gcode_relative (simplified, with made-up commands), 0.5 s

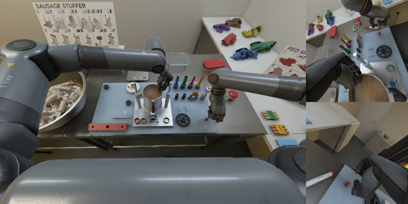R 376 -335 95, 1 0 -100, -100 -1 -1, 9, tips 17 29 108, 25 64 109, 6 44 75, -13 40 66. L 491 -47 189, -23 28 -93, -47 81 36, 3, tips 17 -37 123, 24 -57 126, 6 -57 124, -14 -43 57. Base. Head 0 58. Camera 119 -1 655, 52 0 -85, -1 -100 0

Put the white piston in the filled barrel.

T1 G91 G1 X0.0 Y0.0 Z0.0 A0.0 B0.0 C0.0 S8.9
T2 G91 G1 X36.2 Y31.1 Z38.4 A-2.6 B-2.3 C8.0 S37.7
T2 M100 (thumb) -0.1 18.3 0.1
T2 M100 (index) 1.6 -18.2 -0.1
T2 M100 (middle) 0.0 -19.0 1.0
T2 M100 (ring) 0.1 2.8 8.7
